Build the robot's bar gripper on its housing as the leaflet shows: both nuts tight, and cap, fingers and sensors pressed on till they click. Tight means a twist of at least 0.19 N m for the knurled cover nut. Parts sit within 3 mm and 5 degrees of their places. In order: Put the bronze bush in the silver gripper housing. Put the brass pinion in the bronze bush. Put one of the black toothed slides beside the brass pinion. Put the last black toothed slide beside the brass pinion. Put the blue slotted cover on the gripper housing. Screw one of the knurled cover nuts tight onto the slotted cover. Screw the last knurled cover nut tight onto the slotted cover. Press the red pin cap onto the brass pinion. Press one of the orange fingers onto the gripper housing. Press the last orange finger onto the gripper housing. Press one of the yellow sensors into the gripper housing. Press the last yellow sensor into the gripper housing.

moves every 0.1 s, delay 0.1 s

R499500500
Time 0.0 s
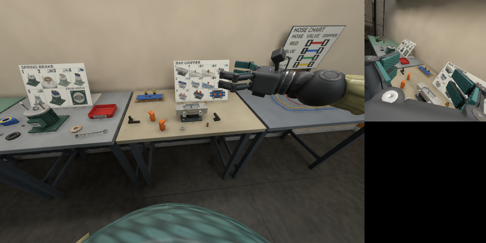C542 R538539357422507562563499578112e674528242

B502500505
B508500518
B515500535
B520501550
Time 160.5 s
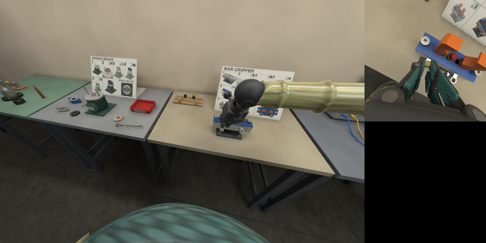C542 R552601363499591542600500501012e660534286

hold
hold
hold
R500502500
R500504501
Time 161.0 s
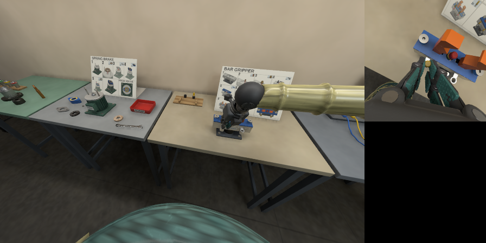C542 R553602363500591542600500501012e661534286

R500505501
R499504500
R499504500
R500504500
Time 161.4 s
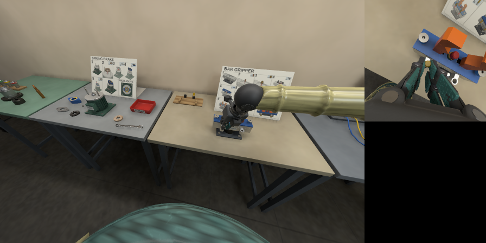C542 R553604363500591542600500501012e661535286

R500506500
R500508500
R499508500e502507502
R499508500
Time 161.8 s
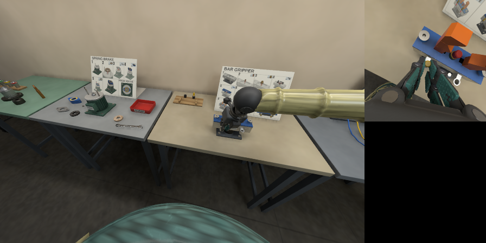C542 R553607363500591542600500501012e661536287

R500505500
R500502500
R500502500
hold
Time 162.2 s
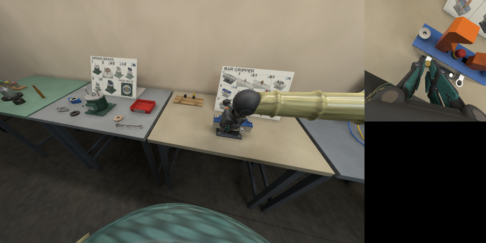C542 R553609363500591542600500501012e661538288

hold
R499505500
R499508500
R500509500
R500510500
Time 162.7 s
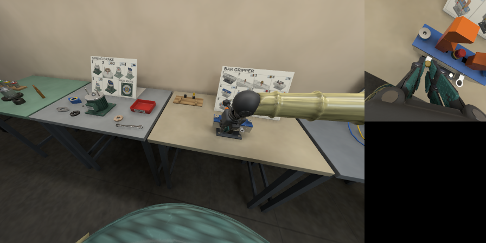C542 R553609363500590544600500501012e661538288

hold
R500508500
R500502500
R500497500
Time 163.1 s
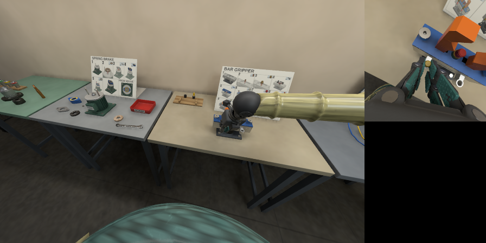C542 R553609363500590544600500501012e661538288

R500496500
hold
R499496500
hold
R499496500501500500511
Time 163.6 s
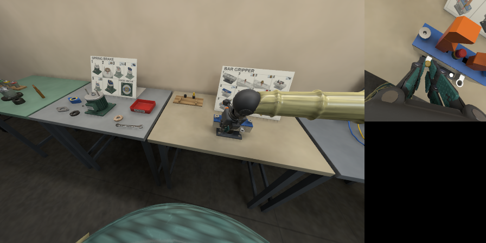C542 R553609363499591542600500501012e661537287

hold
hold
hold
R500499500
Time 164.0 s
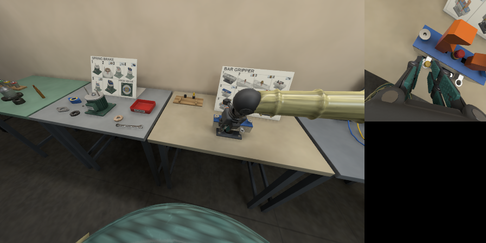C542 R553608363499591542600500501023e661537287

R500488500e502498497
R498475500500500500507e500492496
R488464502e492482502
R476460506e483476512
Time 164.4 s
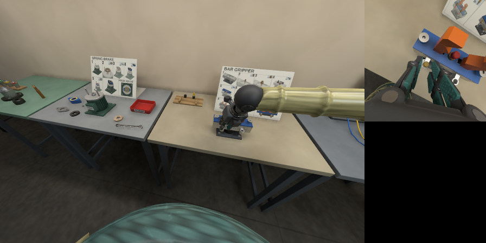C542 R553603363499591542600500501029e661535286

R462473515499499500500e471477528
R455489524499498500500e464483539
R461497539500498500500e464492540
R473499550501498500500e468500536
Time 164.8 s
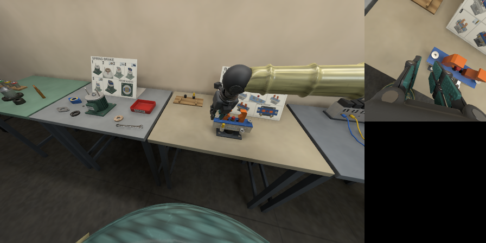C542 R539591369499591541600500503030e649526297

R484500556501498500500e474505531
R490500558501498500500e477507527
R493501559500498500500e478509525
R493501560501498500500e477510525
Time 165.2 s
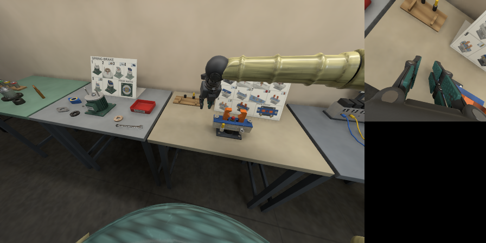C542 R530591393498591541600500506030e637527311

R494500560501498501500e476509524
R496500559e476510523
R496500559502498500500e474512524
R495501560e471513525
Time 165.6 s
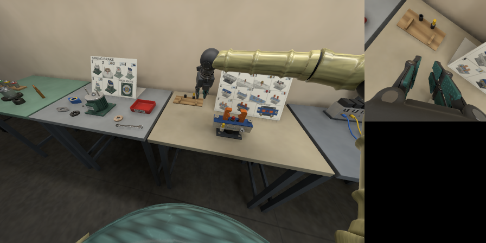C542 R527591418496591540600501508030e625531322

R495502560501498500500e468514525
R495505559e465516525
R496512557502499500500e465518524
R496520554502498499500e465522523
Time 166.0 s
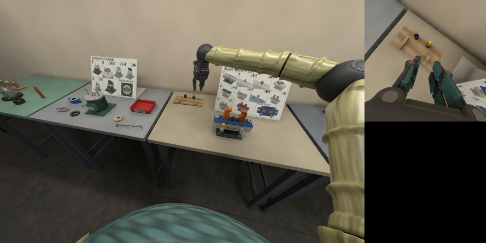C542 R524592444495592540599501511030e611537334

R498529543e472525519
R499535530e481524514
R500533517502500500500e491520509
R501527508e498514504
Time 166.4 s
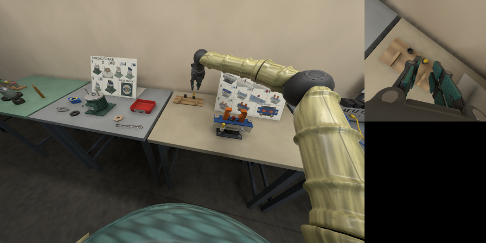C542 R523603462494591540599500513030e598547342

R501519503e501510502
R500512500
R500505500
hold
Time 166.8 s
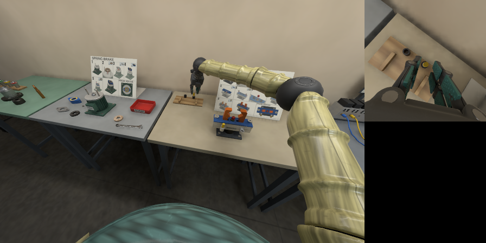C542 R523612465494591541599500513030e597552344

hold
hold
R501508500
R501516500
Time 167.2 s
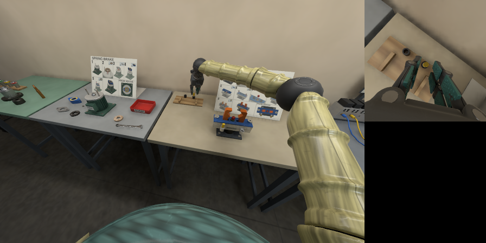C542 R523613465494591541599500513030e597552344

R501519500
R500516500
R500511500e501508501
R500507500e501507501
